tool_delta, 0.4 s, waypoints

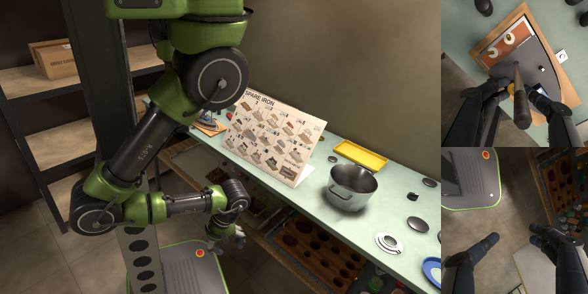R 63 773 515, 29 95 10, 89 -31 33, 49, tips 0 -34 146, 12 32 147, -12 32 147. L -90 720 1281, 0 100 0, 100 0 1, 16, tips 0 18 146, 12 -16 147, -12 -14 147. Base. Camera 775, 3 59 81, 100 -4 0

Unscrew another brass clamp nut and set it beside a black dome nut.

R500500500500500500501t500500500i500500500m500500500 L501500500500500433484t500486494i500512495m500512495 B500500500
